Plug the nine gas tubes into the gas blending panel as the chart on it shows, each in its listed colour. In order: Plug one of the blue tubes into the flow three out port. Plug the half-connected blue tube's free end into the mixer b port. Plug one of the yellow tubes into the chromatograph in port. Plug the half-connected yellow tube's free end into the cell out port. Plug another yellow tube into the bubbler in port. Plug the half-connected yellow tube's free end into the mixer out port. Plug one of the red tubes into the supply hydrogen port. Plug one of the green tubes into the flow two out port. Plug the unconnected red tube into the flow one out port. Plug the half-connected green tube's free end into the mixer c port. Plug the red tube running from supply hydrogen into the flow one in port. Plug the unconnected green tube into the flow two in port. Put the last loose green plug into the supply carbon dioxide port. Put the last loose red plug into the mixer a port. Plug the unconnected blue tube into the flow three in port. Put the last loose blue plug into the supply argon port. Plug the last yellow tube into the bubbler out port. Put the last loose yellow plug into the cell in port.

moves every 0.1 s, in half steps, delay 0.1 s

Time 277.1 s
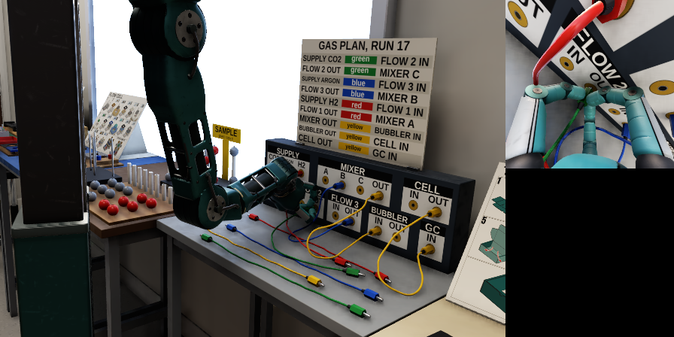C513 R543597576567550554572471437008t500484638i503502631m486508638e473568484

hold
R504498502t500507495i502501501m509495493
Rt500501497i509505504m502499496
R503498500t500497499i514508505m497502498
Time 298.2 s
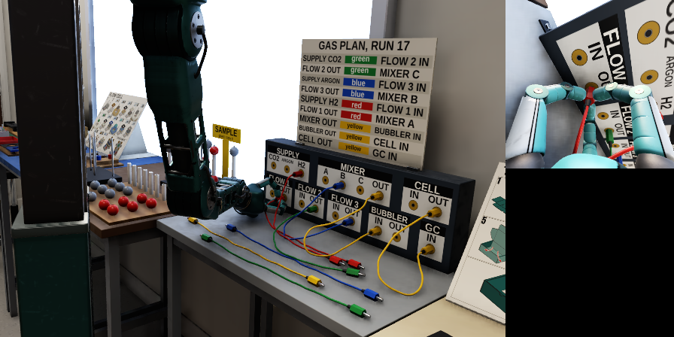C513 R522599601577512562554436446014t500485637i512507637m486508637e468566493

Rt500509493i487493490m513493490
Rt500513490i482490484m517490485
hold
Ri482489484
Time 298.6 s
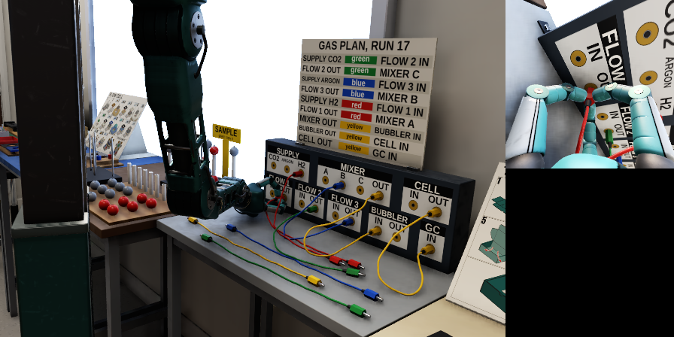C513 R522598601577512563554436445011t500486635i512507636m487507636e468566494

R503502500t500514490i480488481m519489483
R504502502500500500500t500515488i478487478m521488480
R507504505t500516488i477487477m522487479
R509504508501502499500
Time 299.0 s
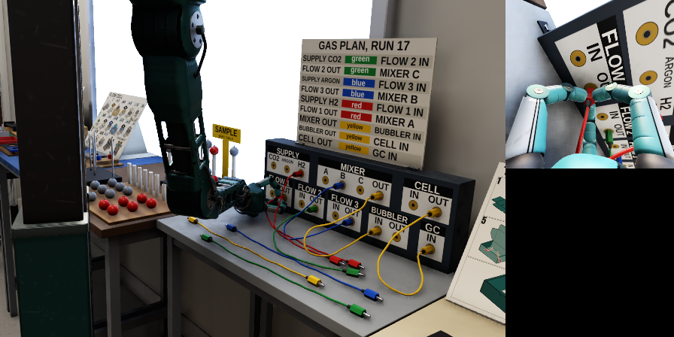C513 R522598601577512563554436445011t500487635i511507636m487507636e468566494

R514504509
R515504511500500500500
R518504514500500500500
R518504514
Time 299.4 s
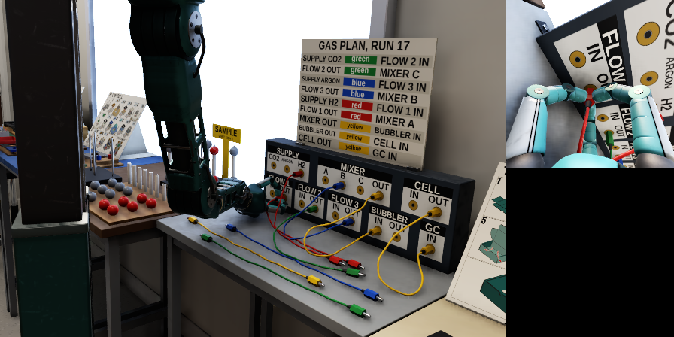C513 R523598602577510563553436444011t500487635i511507635m488507635e468566495

hold
R511504506t500508495i487493491m512493492
R505502503t500500501i499500500m501500500
R503502500t500499500i501500500m499500500
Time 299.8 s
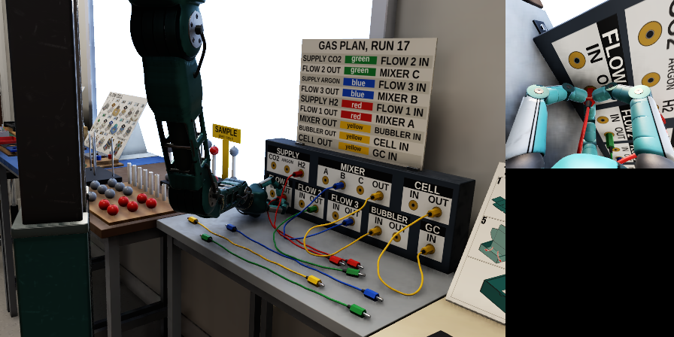C513 R523598602578510562553436444011t500487635i512507636m488507635e469566496

R500502500t500498500i501501500
R500500500t500498500i501501500m498501500
R500500497t500497500i502501500m498501500
Rt500491501i507504500m493504500
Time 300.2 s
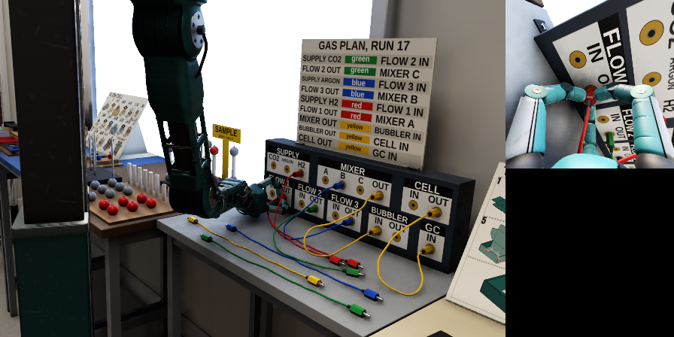C513 R523599602578511562553436444015t500484635i514508636m486508635e468566495

R499500499t500490501i508504500
Rt500490501i505503501m495503501
Rm498501501
Rt500496501
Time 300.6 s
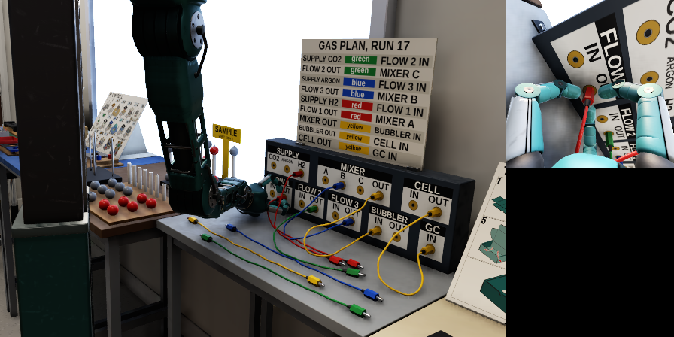C513 R523598602578510562553437444031t500475636i520512636m480512636e468566495

R496506498t500493501i503502500m497502501
R492504494499504499500m497502500
R488504492499508499500t500494500
R488506492499508499500
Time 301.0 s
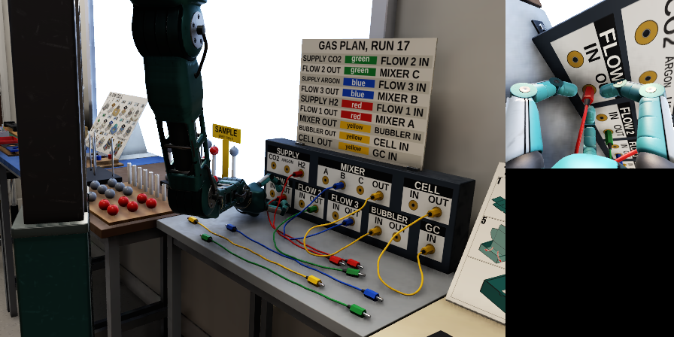C513 R522598601579511560552437442039t500470637i523513636m477513636e467566495

R489506494499508499500t500498500
R491506492499508499500t500499500
R489506494499508499500t500501500
R491506492497510497500
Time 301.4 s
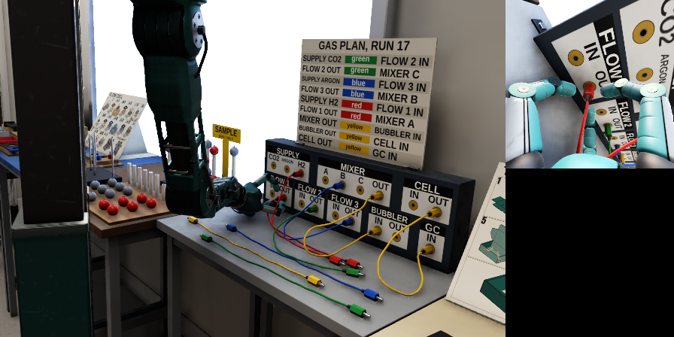C513 R521598600583510555548437439039t500469636i523513636m477513636e466566495

R486504491497514497500t500501500
R481504488499520499500t500501500
R467502481499522499500
R449498473499522499500
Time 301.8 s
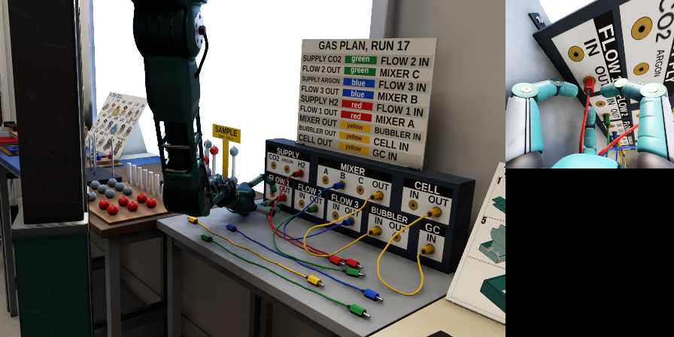C513 R517598597589511544540436434038t500472636i523513636m477513636e464566496

R434486459500516500500
R425468446500508500500t500501500
R441454430500504506500
R471444416501506513500
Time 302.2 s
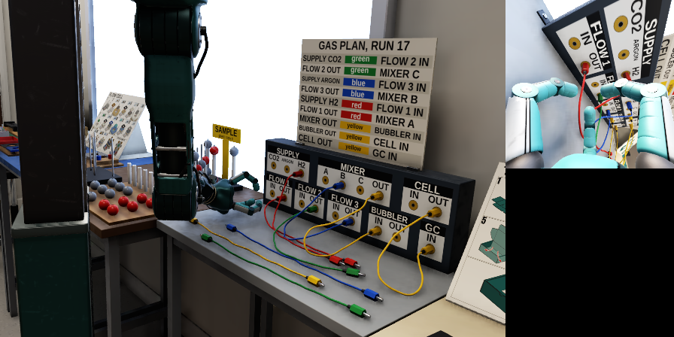C513 R503592586592513537536437431038t500472636i523513636m477513636e459569486

R504444408499508517500
R526450405497510521500
R536458404499512523500
R541466402499512523500
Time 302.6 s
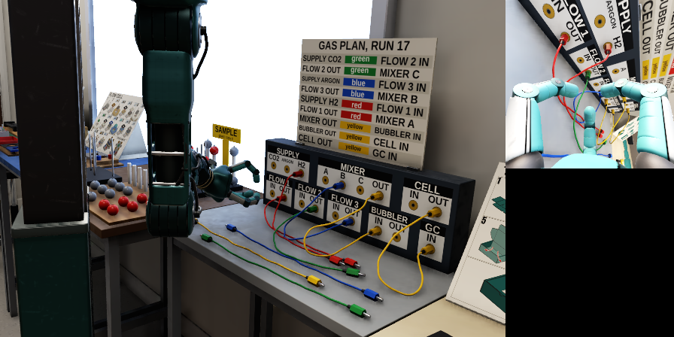C513 R506582565591528531541443429037t500473636i523513636m477513636e460570470

R544474399499510523500
R546482398499510523500
R546488398497510524500
R547494399497512524500
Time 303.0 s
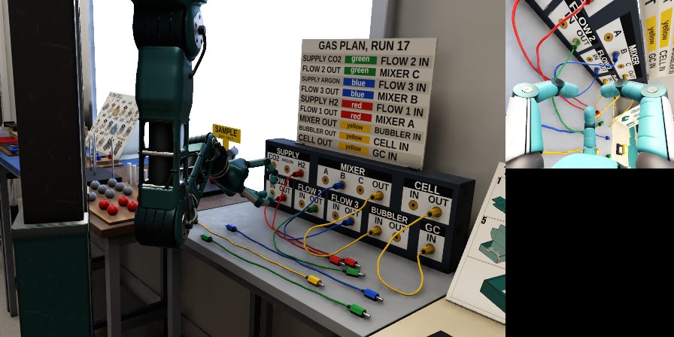C513 R515578543586545524547450427037t500473636i523513636m477513636e457570457

R549498401497512521500
R551502401497510521500
R553504403499510523500
R558508406497510524500
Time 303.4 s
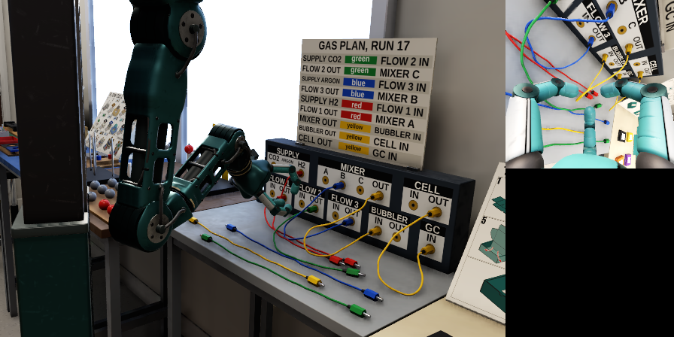C513 R525579521579559518550457424037t500473636i523513636m477513636e447569456

R565514410497512524500
R572518415497512524500
R573526419497510521500
R573534422497510518500
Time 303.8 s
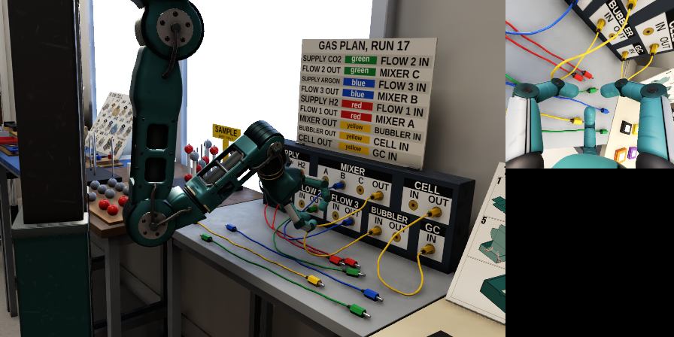C513 R539583502568572513551465421037t500473636i523513636m477513636e454570467

R560542439496508514500
R540548464497504508500
R521540487
R507520496
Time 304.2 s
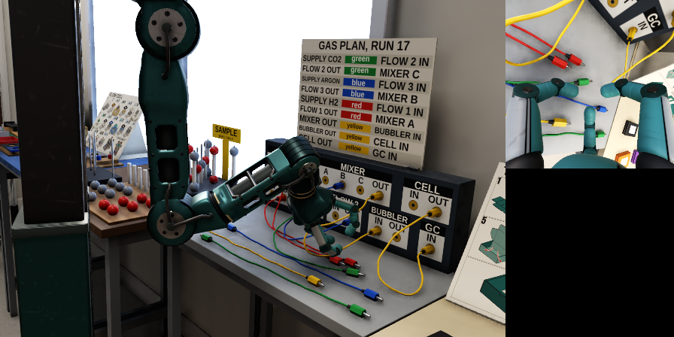C513 R549593493563577510551468420037t500473636i523513636m477513636e461570469

R500504500
hold
hold
R511512501t500501500
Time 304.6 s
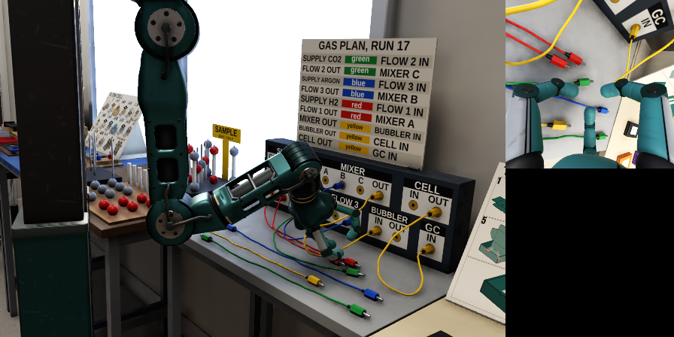C513 R549593493564577509551468420037t500473636i523513636m477513636e461570469

R521526503500498500500
R528536505500494500500
R531540505500494500500
R527540503500496500500
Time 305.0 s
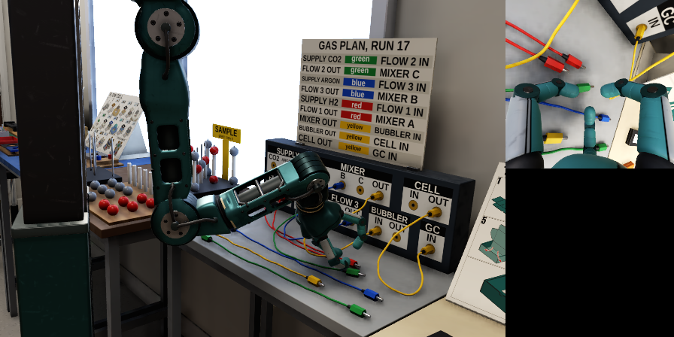C513 R554600494563577511553468422037t500474636i523513636m477513636e464570469

R521536503
R514526504
R508518503
R504510502
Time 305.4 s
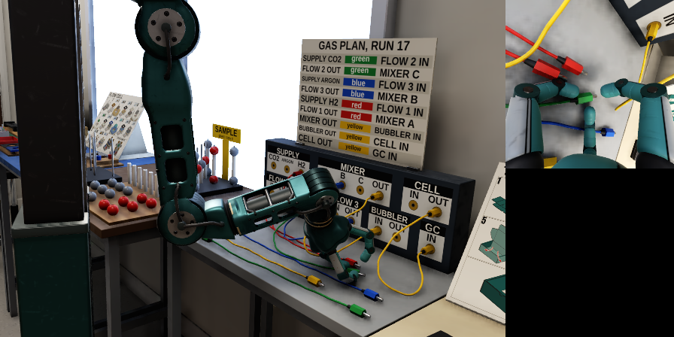C513 R558606494563577512554468422037t500474636i523513636m477513636e466570469

hold
hold
Rt500502500i498499500m502499500
Rt500504500i496497500m504498500
hold
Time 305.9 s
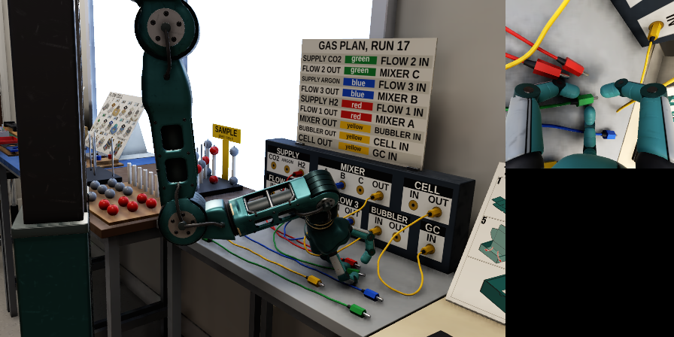C513 R558607495563577512554468422033t500476636i522513636m478513636e467570469

Rt500504500i496497500m504498500
Ri496497500m504498500
Rt500503501i496497500m504498500
Rt500503500i496497500m504498500
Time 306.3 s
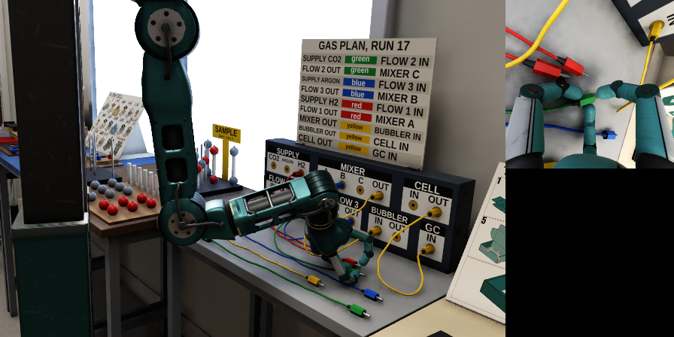C513 R558607494563577512554468422023t500480636i517510637m482510636e466570469

Rt500504500i496497500m504497500
Rt500504500i496497500m504497500
Rt500499500i496497500m499500500
Rt500500499i499500500m502499499
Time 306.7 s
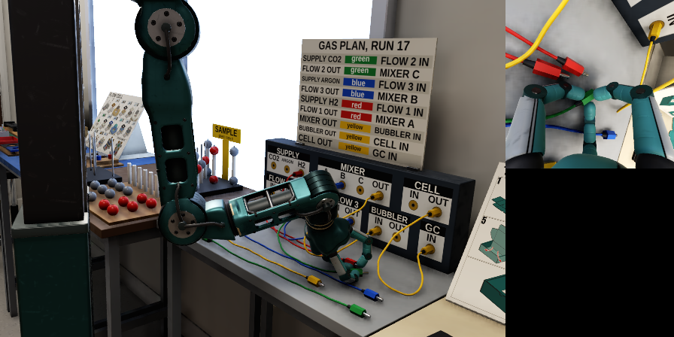C513 R558607494563577512554468422016t500483637i512507637m485509638e466570469

Rt500502498i497498497m505497496
Rt500506497i494497495m509495495
Rt500507496i492496494m510494493
Rm509495494
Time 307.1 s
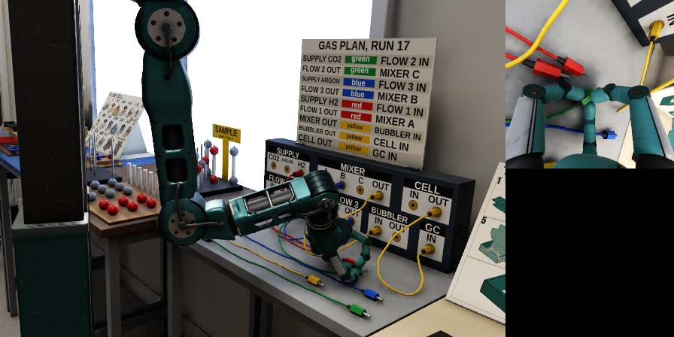C513 R558607494563577512554468422011t500483636i507504633m486508637e466570469

R500496500t500507496i498499499m510494493
R500490500i501500502
R500486500
R500486500
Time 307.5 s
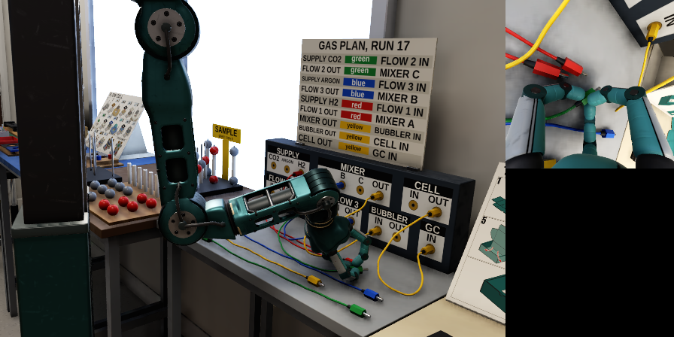C513 R558605494563577512554468422009t500483636i505503632m486508637e467570469

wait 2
Rt500508495m509493492
Rm509493492
R499496499501500499500i501501502m509493492
R493474498503500492500m509493492
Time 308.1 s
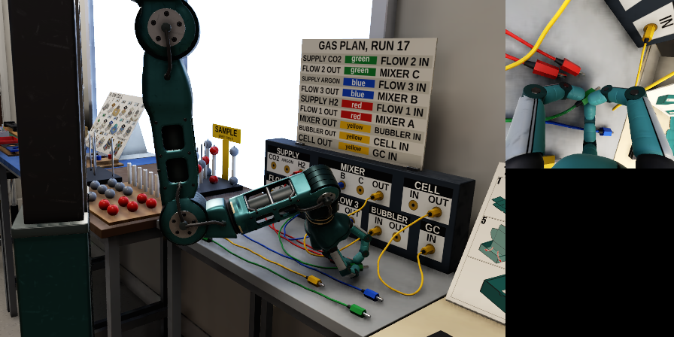C513 R558604494563576512554468422010t500483637i506503632m486508637e467570469

R483452499507498486500m509492492
R467432508512494484500m509492492
R455420519519490483500m509492492
R448422532522484483500m509492492
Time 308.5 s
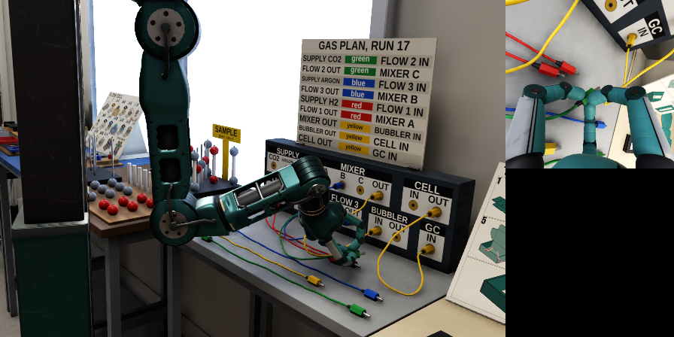C513 R553592496570569519553468421010t500483637i506503632m486508637e459570469

R453428547524480484500i502501503m509492492
R472434565523472487500m509492492
R494442578523466490500t500508494m509492491
R518450583523462493500m509491491
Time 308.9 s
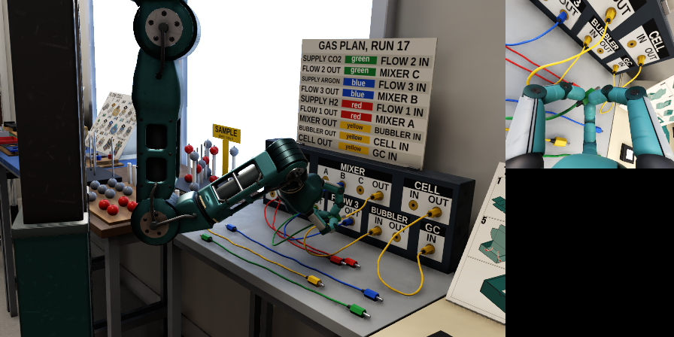C513 R545576508572556542563475427010t500483637i507504633m486508637e458570469

R533460586523462499500m509491491
R549472585522464507500m509491491
R557486583519464515500m509491491
R553510578514468525500m509491491
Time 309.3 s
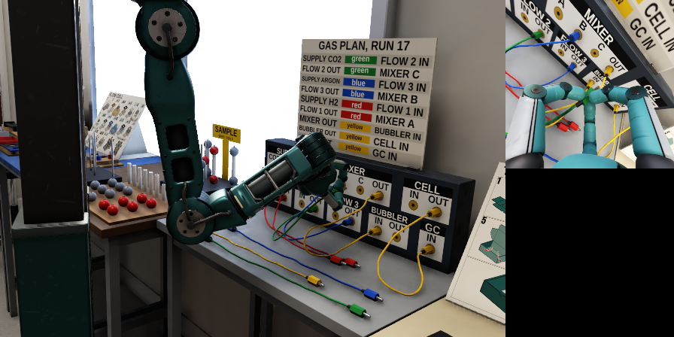C513 R553569527556547568581487443011t500483636i507504634m486508637e480568471

R547530574508476530500m509491491
R532534560503482527500m509491491
R519528542499488520500m509491491
R507516520496496511500m509491491
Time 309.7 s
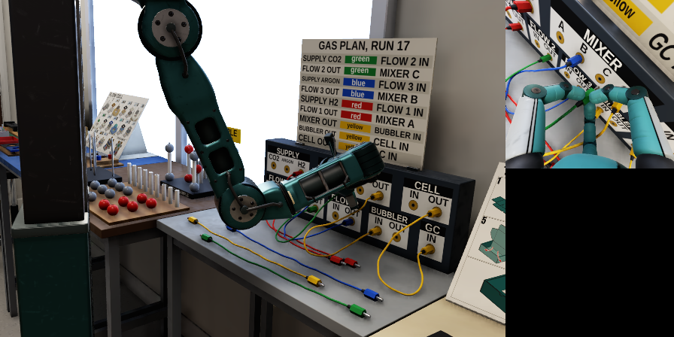C513 R561574542533552579590507458011t500483636i507504634m486508637e496562476

Rt500508496i495497496m511494493
hold
R501500499
hold
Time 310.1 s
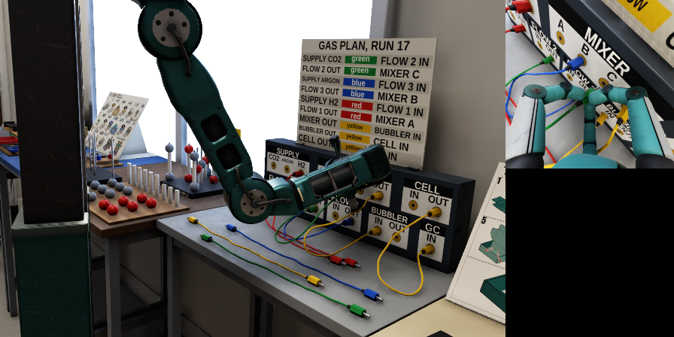C513 R561575544531554578590509458009t500484637i504503631m486508638e497561477

Ri499500501
hold
hold
hold
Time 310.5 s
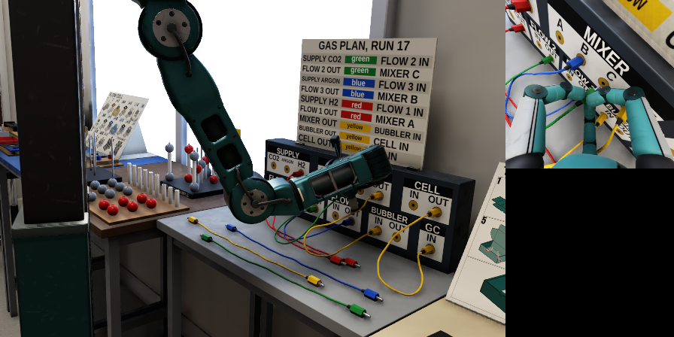C513 R562576544531554578590509458007t500484637i503502631m486508638e497561477

hold
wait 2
R505502506497498503500
R512502511494496508500t500508494i501501502m511493491
R512502511
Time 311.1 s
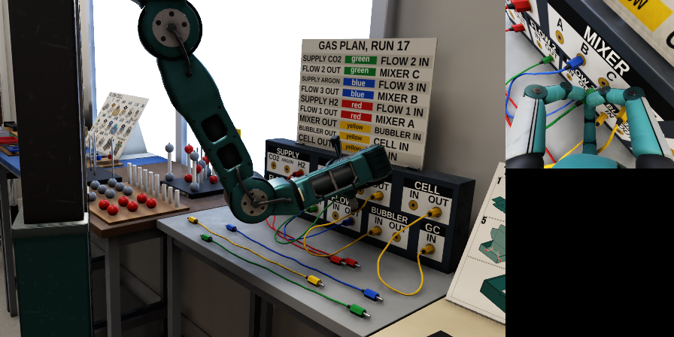C513 R562576544529556578591510459007t500484637i503502631m486508638e500560478

R509502508
R508500506
R507498505501502499500
R504496502506510492500
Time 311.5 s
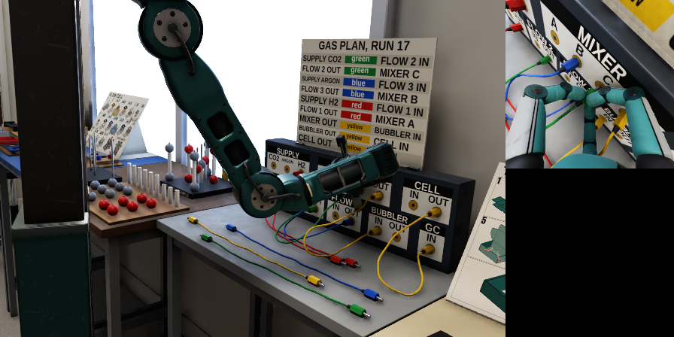C513 R565576546527557577591511459008t500484637i503502631m486508638e502559479

R503494500511518485500
R506494500514522482500
R506492500514520482500
R507494502511514488500m511492491
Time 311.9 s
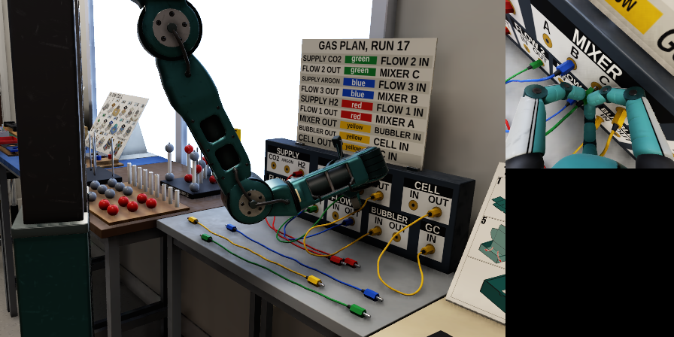C513 R565575546542548577586506449008t500484637i504502632m486508638e492564477

R508496503m511492490
R510498505i498499498m511492491
R510498505m511492491
Rm511492491
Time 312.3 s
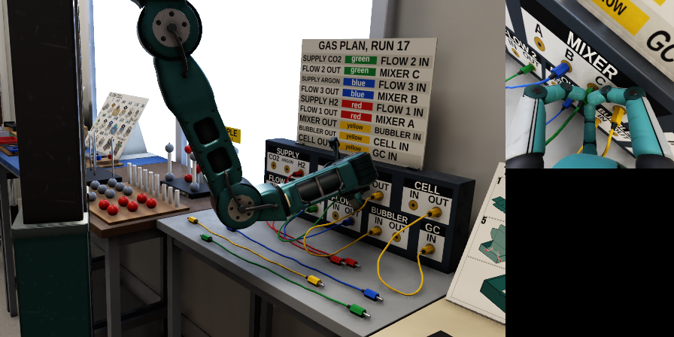C513 R566575546547544576584505446009t500484637i504503632m486508638e491564477

Rm511492491
R505498503m511492491
Rm511492491
Rt500506496i499500500m509494493
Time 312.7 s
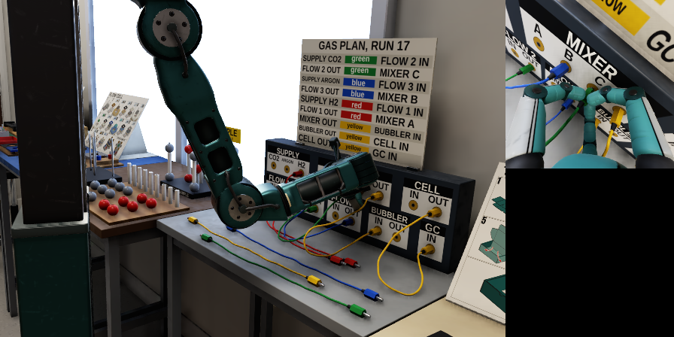C513 R566575546547544576584505446008t500484637i504502632m486508638e491564477

R504498502t500502499m503498498
R503498500t500499500i501500500m499500500
Rt500498500i501501500m499501500
R501500501500500497500t500498500i503502500m498501500
R499502501498502480500t500497500i503502500m498501500
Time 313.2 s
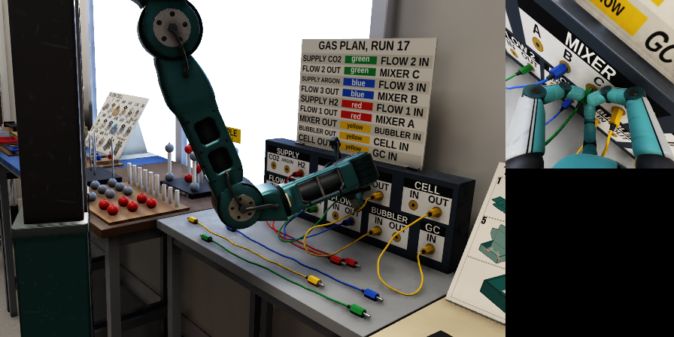C513 R567574546548543576584504446011t500482637i505503632m485509638e491564477

R494504500497506463500t500495500i507504502m496502500
R494506500494508454500i509505503m498501499
R493506501494510454500i509505504
R496504501494510454500t500501500m500500499
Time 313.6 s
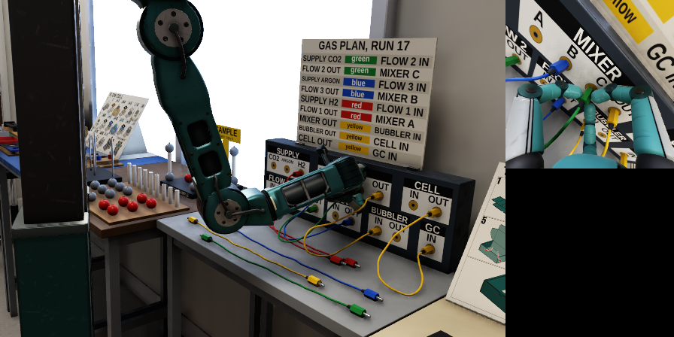C513 R566575546563529572578477441023t500477637i513508634m482510637e482567475

R496504501491512454500t500502499i504502502
R496506501490514455500
R494506500490514458500t500504500i498499501m503498500
R497502500493510474500t500506500i496498500m505497499
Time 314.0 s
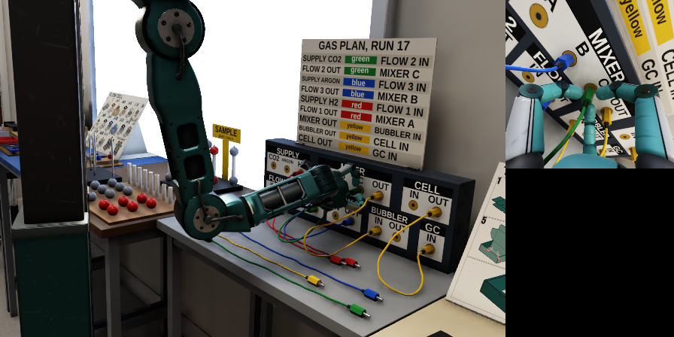C513 R566576546576511564559449438023t500480636i517510636m483510637e472569473

R497500500
R500500500t500504500i496497500m505497500
Rt500499500i496498500m500500499
Ri496498500m500500499
